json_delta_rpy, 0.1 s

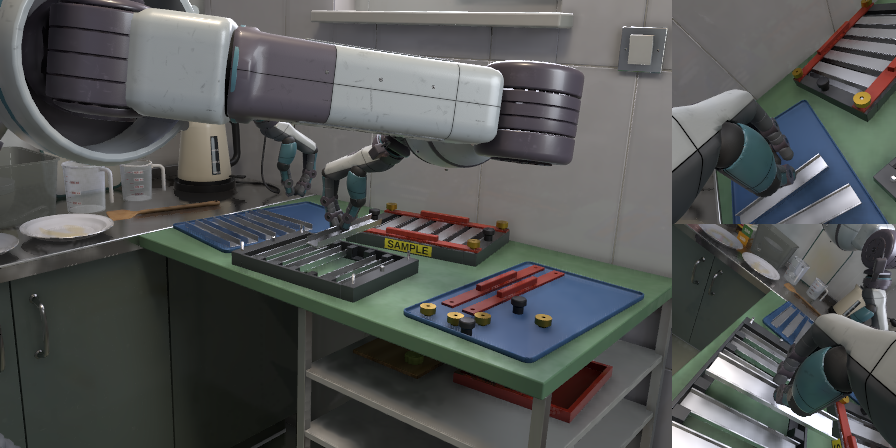R 654 -8 105, 2 13 -99, -10 99 13, 0, tips 22 49 153, 30 66 154, 6 67 154. L 794 282 100, -6 0 -100, -99 11 6, 7, tips 22 -44 153, 29 -72 155, 6 -72 155. Base. Camera -315 -945 477, 69 67 -27, 71 -71 2

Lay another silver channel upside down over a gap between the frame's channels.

{"right": {"position": {"x": -2.7, "y": 4.8, "z": -10.1}, "rotation": {"roll": 0.0, "pitch": 0.1, "yaw": 0.2}}, "left": {"position": {"x": 4.1, "y": 6.4, "z": -9.9}, "rotation": {"roll": 0.2, "pitch": 0.0, "yaw": 2.0}}}
